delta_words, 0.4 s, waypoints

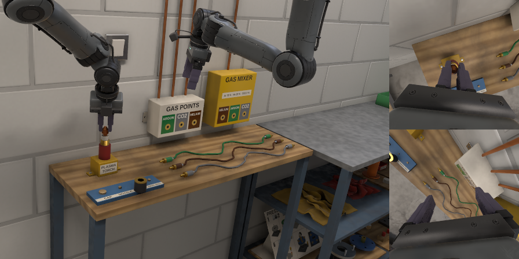R 19 337 1389, -15 98 10, -19 -13 97, 94. L -230 477 1229, -7 94 35, 98 0 20, 17. Base. Camera 636, 4 35 94, 99 -11 0

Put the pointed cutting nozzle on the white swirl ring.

R right 0 L down 9 cw 3 close 8 B500500500
